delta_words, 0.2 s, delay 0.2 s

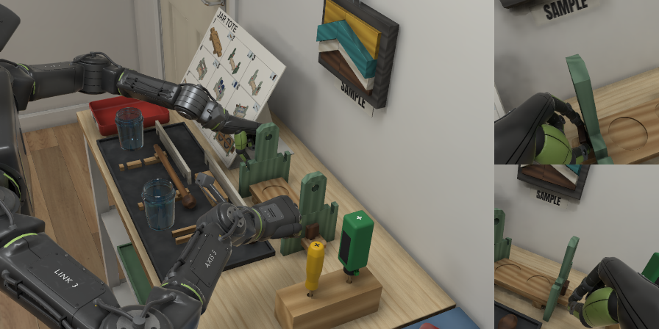R 76 788 915, 13 86 49, 85 -35 39, 0, tips 14 41 124, 17 50 125, 7 44 72, -10 40 64, -21 39 58. L 46 842 1211, 32 91 -25, -86 18 -47, 11, tips 16 -30 124, 22 -66 126, 6 -44 63, -10 -43 56, -22 -42 51. Base. Camera 916, 1 57 82, 100 -2 0

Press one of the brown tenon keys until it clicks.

R right 78 down 13 away 47 tipnear 6 ccw 2 tipleft 12 open 1t505529485i506471483m500500495r500500496l501501497 L down 14 away 1 tipaway 0 close 11t502470488i498530487m500500500r500501500l500500500 B500500500
